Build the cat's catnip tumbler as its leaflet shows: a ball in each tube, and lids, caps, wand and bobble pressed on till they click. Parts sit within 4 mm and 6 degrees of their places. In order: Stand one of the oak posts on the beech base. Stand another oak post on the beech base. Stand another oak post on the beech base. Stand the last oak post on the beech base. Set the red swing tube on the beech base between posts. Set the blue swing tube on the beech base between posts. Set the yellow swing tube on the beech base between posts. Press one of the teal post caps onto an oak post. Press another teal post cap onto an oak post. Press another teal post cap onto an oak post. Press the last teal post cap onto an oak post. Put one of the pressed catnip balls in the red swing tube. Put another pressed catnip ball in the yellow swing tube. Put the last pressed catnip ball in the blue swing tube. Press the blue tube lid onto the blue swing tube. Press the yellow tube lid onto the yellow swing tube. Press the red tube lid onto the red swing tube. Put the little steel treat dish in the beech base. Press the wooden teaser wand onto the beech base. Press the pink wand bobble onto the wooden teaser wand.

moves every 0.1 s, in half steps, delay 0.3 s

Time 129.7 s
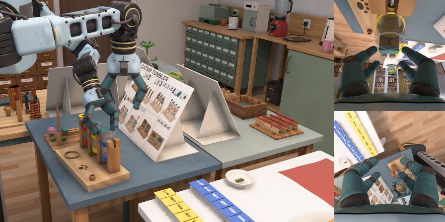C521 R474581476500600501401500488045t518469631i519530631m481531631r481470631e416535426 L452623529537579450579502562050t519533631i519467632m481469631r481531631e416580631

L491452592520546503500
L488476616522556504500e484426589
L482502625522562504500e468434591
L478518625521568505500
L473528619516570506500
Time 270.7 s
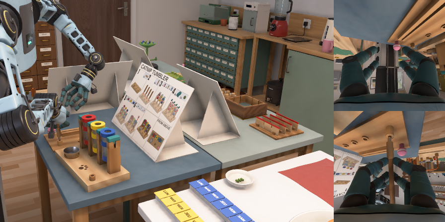C521 R402637570492562578400500490005t518492631i519513631m481507630r481495631e410591451 L400635615456571445578500437050t519533631i519467631m481467631r481532631e371549672

R491530365477506453500
R506532366476506451500
R525528368476512456500
R546518377482530471500
R562508390492548486500
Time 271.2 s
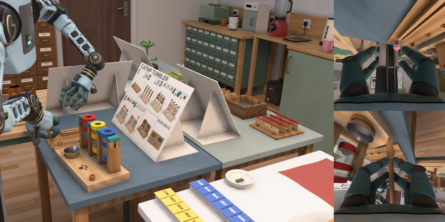C521 R401637543514571569402521498005t518492631i519513631m481507630r481495631e399578433 L400635615456571445578500437050t519533631i519467631m481467631r481532631e371549672

R569498410504562499500
R570492429513568508500
R567488443519570513500
R569486452526570516500
R569484456530570515500
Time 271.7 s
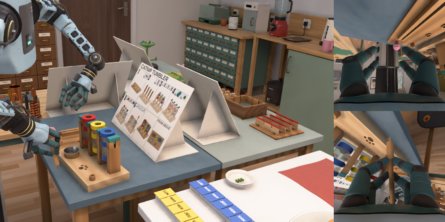C521 R411639521538573557408535517005t518492631i519513631m481507630r481495631e394561424 L400635615456571445578500437050t519533631i519467631m481467631r481532631e372549672

R572482459532570514500
R582478460534568510500
R590476461535564507500
R594476463530554501500
R587480468523542498500
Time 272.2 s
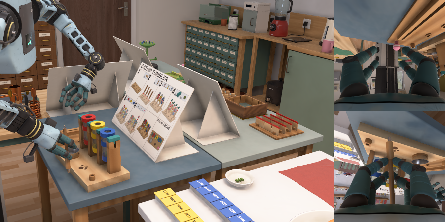C521 R426636511556569546425518564005t518492631i519513631m481507630r481495631e396556422 L400635615456571445578500437050t519533631i519467631m481467631r481532631e372549672

R566492478515528497500
R540504491508516497500
R518508497
hold
hold
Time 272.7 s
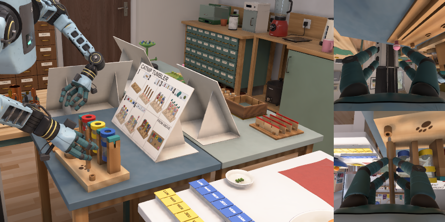C521 R445632504569563536453501588005t518492631i519513631m481507630r481495631e398554422 L400635615456571445578500437050t519533631i519467631m481467631r481532631e371549672

hold
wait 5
R499504498504500499500
R499508496509500499500
R499514496509500499500
R498518497
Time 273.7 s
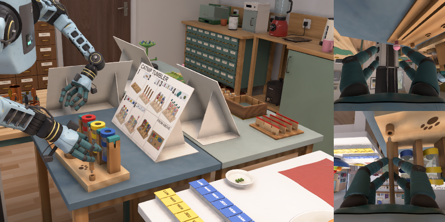C521 R447633503571562535456500590005t518492631i519513631m481507630r481495631e398556423 L400635615456571445578500437050t519533631i519467631m481467631r481532631e372549672

R497522500
R497524500
R497524500
R499522498t500506497i500488495
R499520498
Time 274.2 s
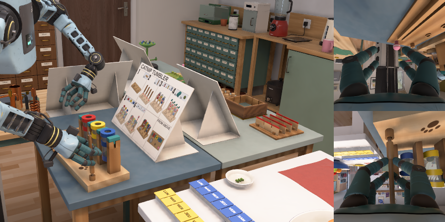C521 R447637503571560538455497589005t518492631i519513631m481507630r481495631e397557423 L400635615456571445578500437050t519533631i519467631m481467631r481532631e372549672

R497520500
R497516500
hold
R498512497
Rt501508497i500490496
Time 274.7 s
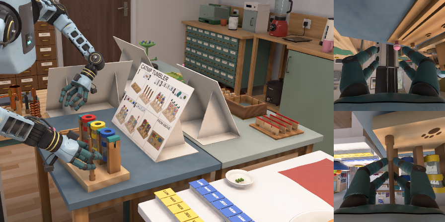C521 R447640503571559538455497589005t517492631i519513631m481507630r481495631e396560424 L400635615456571445578500437050t519533631i519467631m481467631r481532631e372549672

hold
hold
hold
R498502497
R498496497
R499490498
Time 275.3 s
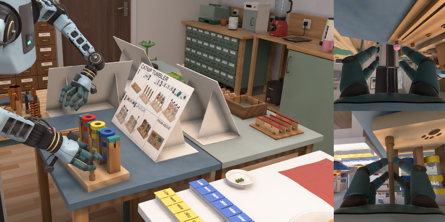C521 R447641503571559538455497589007t517491631i519514631m481507630r481495631e396561424 L400635615456571445578500437050t519533631i519467631m481467631r481532631e372549672

R497486500
hold
Rt501506498m500493497r500508496
Rt500506498i500488496m500492497r500509496
hold
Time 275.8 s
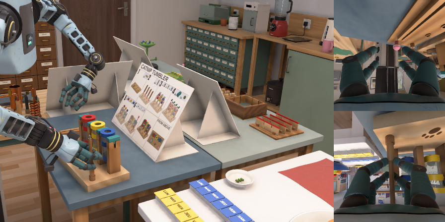C521 R447640503571560537456497590006t518492631i519514631m481507630r481495631e396560424 L400635615456571445578500437050t519533631i519467631m481467631r481532631e371549672

Rm500492496
Rt500507497
hold
hold
R496494498
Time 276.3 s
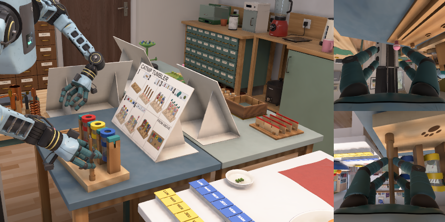C521 R447639503571560537456497590005t518492631i519513631m481507631r481495631e396559423 L400635615456571445578500437050t519533631i519467631m481467631r481532631e371549672

R496490498
Ri501489495
Ri501489495
Ri502489495
Ri502489495
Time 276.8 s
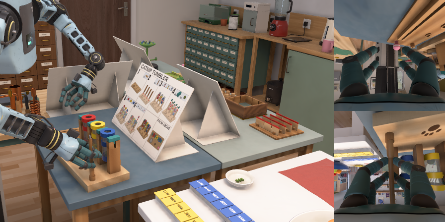C521 R447639503571560537456497590005t519492631i519513631m481507630r481495631e396559423 L400635615456571445578500437050t519533631i519467631m481467631r481532631e371549672

Ri502489495
Ri502489495
Rt499507497i502489495
Ri502489495
Ri503489495
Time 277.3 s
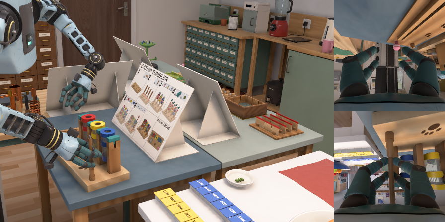C521 R447638503571560537456497590005t519492631i519513631m481507630r481495631e396559423 L400635615456571445578500437050t519533631i519467631m481467631r481532631e371549672

Ri503489495
Rt500503499i501494498m500496498r500505498
Rt501500500i500499500m500501500r500501500
Rt500498500i500502500m500502500r500498500
Rt500496500i500504500m500504500r500496500
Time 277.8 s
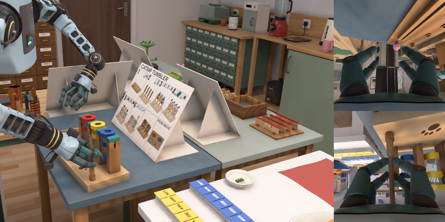C521 R447638503571560537456497590005t518492631i519513631m481507630r481495631e396559423 L400635615456571445578500437050t519533631i519467631m481467631r481532631e371549672

Rt500489499i500510499m500509500r500486500
Rt500486499i500512499m500512500r500484500
Rt500490500i500506500
Ri500501500m500507500
hold
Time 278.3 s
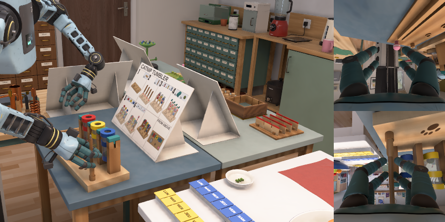C521 R447638503571560538456497590014t518487631i519518631m481512631r481491631e396558423 L400635615456571445578500437050t519533631i519467631m481467631r481532631e372549672

hold
R485496493r500499500 L492504486t500496500i500505500m500505500r500495500
R460492482 L484510463t500486497i500522495m500521495r500479495
R441486468 L473520434t500495499i500508499m500508499r500492499
R432480459 L466528409t500483496i500524493m500524493r500476493e531524493
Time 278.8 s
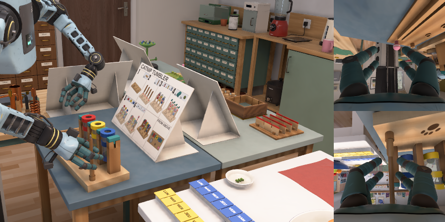C521 R447638503571560537456497589030t518477631i519523631m481522631r481478631e396558423 L400635615456571445578500437050t519533631i519467631m481467631r481532631e372549672

R449470448 L460530398t500505501i500491502m500492502r500509502
R485458433 L462528400
R527450420 L467524415t500510502
R561448413 L474520435t500504501
R584452411 L483512458
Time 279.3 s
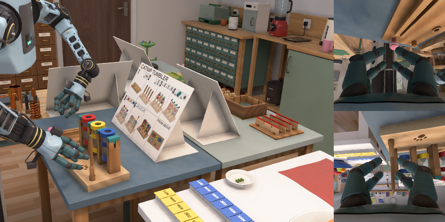C521 R437634495571560537456497589030t518477631i519523631m481523631r481477631e398549421 L395640600455571445578500437023t519522629i519483629m481483629r481517628e376552671

R597456412 L489506478
R604460415 Lm500499500
R608464417
R606472421
R600480427
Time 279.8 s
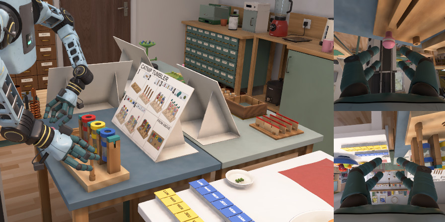C521 R451624478571560538455496589030t518477631i519523631m481523631r481477631e405525423 L391644589455571445578500437042t519529631i519471631m481472631r481529631e381558669

R583490441
R562500456
R539506472
R518506485
hold
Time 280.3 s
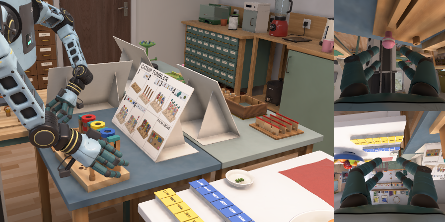C521 R472620463571560538455496589030t518477631i519523631m481523631r481477631e405518425 L391644589456571445578500437042t519529631i519471631m481471631r481529631e381558669

hold
hold
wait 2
R498498501
R497498502 L497502502
hold
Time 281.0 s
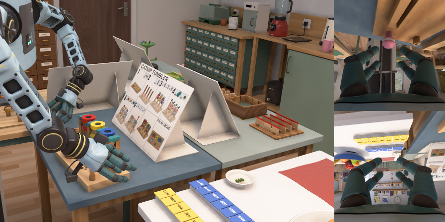C521 R475621460571560538456497590030t518477631i519523631m481523631r481477631e405520424 L391644589456571445578500437042t519529631i519471631m481471631r481529631e381558669

R497498502
hold
R498498501
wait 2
L490516492
L481532484500498500500
L478538479
L479532481
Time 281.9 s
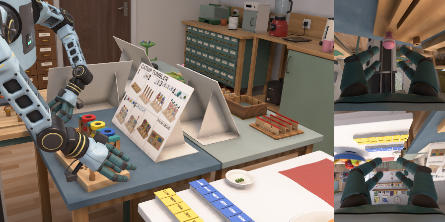C521 R475621461571560538455497589030t518477631i519523631m481523631r481477631e405520424 L390644589456571445578500437042t519529631i519471631m481471631r481529631e381558669

L486520488
hold
hold
Lt500494500i500506500m500506500r500495500
Lt500488500i500512500m500512500r500489500
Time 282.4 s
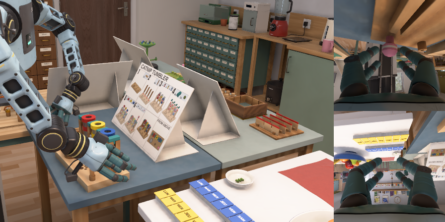C521 R475621461571560538456497589030t518477631i519523631m481523631r481477631e405520424 L387650585456571445578500438042t519529631i519471631m481471631r481529631e383562667

Lr500489500
Lt500492498i500513497m500512497r500487497
Lt500482492i500530486m500526487r500473488
Lt500472484i500543472m500537475r500463475
L498496501t500471485i500544471r500468478
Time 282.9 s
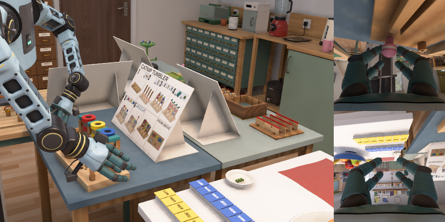C521 R475621461571560538456497589030t518477631i519523631m481523631r481477631e405520424 L387650585456571445578500438028t518522632i519477632m481480631r481521631e383562667

L499478498t500472485i500544470m500525482r500475482
L501458494
L508442473i500545469
L515436445
L525432417498498501500
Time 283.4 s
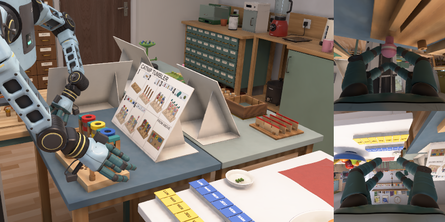C521 R475621461571560538456497589030t518477631i519523631m481523631r481477631e405520424 L387648585456571445578500438025t519519629i519479631m481495624r481505625e383562667

L534430398e571516472
L540428389e586520459
L543430387500498500500e594522449
L544432386500496500500e597520439
L549432385e595518431
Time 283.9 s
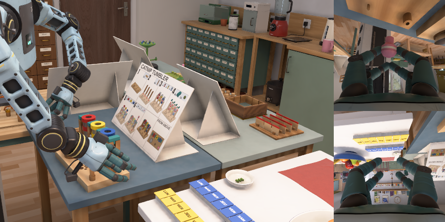C521 R475621461571560537456497590030t518477631i519523631m481523631r481477631e405520424 L391637573456571445579500438025t519519629i519479631m481495624r481505625e388562666

L556434388497496500500e592510423
L559436390497496500500
L565438391
L569440393499494498500
L573440395
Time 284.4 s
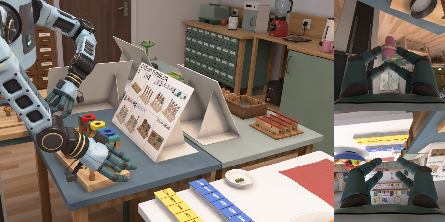C521 R475621461571560537456497590030t518477631i519523631m481523631r481477631e405520424 L403621547457571444580501440024t519519629i519479631m481495624r481505625e409566653

L578442399499494498500
L584446400
L589448404497494500500
L594454405
L598460409
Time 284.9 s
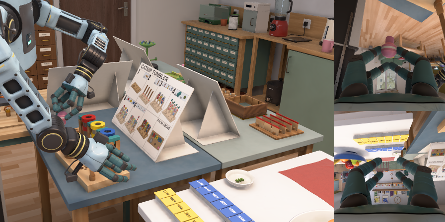C521 R475621461571560537456497590030t518477631i519523631m481523631r481477631e405520424 L416610527458571443581501442024t519519629i519479631m481495624r481505625e424565633

L593474417499496498500
L583488430
L559508451
L537522472
L518522490
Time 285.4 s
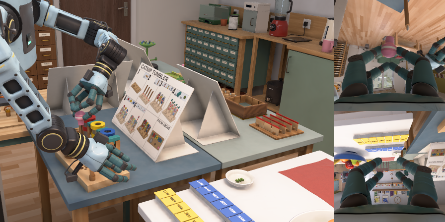C521 R475621460571560537456497590030t518477631i519523631m481523631r481477631e405520424 L437601506459571442582501443024t519519629i519479631m481495624r481505625e432561612

Lt500473487i500545468
hold
L500502503499498498500
hold
hold
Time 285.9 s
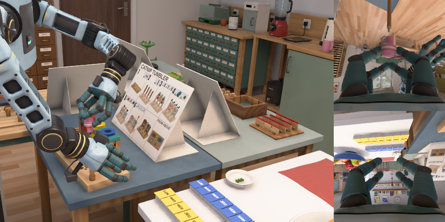C521 R475621461571560538456497589030t518477631i519523631m481523631r481477631e405520424 L444604500460571442583501444024t519519629i519479631m481495624r481505625e433561602

L497500502
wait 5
L497498502
hold
hold
L499504506505500504500
L499508506507500507500
L501516504
